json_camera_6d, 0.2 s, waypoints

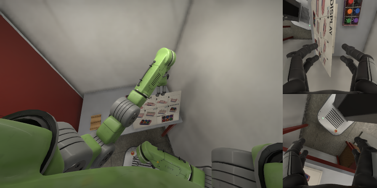R 21 425 667, 0 56 83, -79 50 -35, 126, tips 18 -71 147, 18 71 147, -18 71 147, -18 -71 146. L 113 -29 653, 0 56 83, -21 -81 55, 60, tips 19 38 147, 18 -38 147, -18 -38 147, -18 38 147. Base. Camera 866, 0 -57 -82
{"right": {"position": [0.021, 0.425, 0.667], "rotation": [0.608, 0.656, -0.446, -0.794, 0.501, -0.346], "gripper": 0.126, "thumb": [0.018, -0.071, 0.147], "index": [0.018, 0.071, 0.147], "middle": [-0.018, 0.071, 0.147], "ring": [-0.018, -0.071, 0.146]}, "left": {"position": [0.113, -0.029, 0.653], "rotation": [-0.978, 0.171, -0.118, -0.208, -0.810, 0.548], "gripper": 0.060, "thumb": [0.019, 0.038, 0.147], "index": [0.018, -0.038, 0.147], "middle": [-0.018, -0.038, 0.147], "ring": [-0.018, 0.038, 0.147]}, "base": [0.000, 0.000, 0.000]}

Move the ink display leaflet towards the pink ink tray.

{"done": true}
